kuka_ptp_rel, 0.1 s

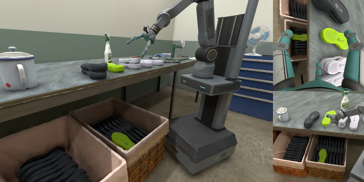R joints 11 10 119 -8 14 78, 582 -101 930, 62 -13 -78, -2 -99 15, 142, tips 0 -82 147, 71 41 147, -71 41 146. Torso joints 349. Camera 991 733 979, -41 -85 -33, -90 43 3

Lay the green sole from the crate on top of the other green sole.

PTP_REL {A1 -1.66, A2 1.67, A3 1.95, A4 1.37, A5 -5.16, A6 0.82}
